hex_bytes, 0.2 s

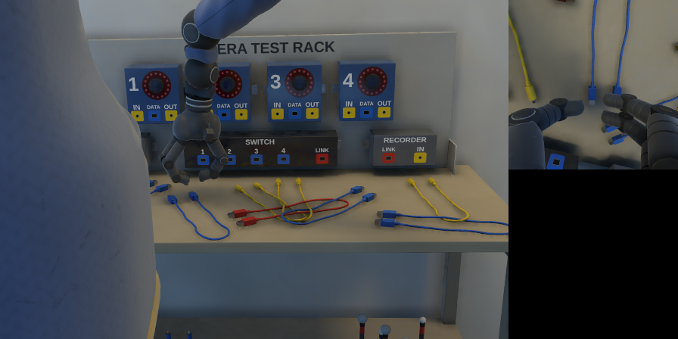R -158 447 1343, -14 99 8, -92 -10 -38, 26, tips 0 -25 159, 15 23 160, -15 24 160. Camera 1294, -1 30 95, 100 3 0

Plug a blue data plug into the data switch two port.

80F7FE820800800800D36800800800800800800800800800
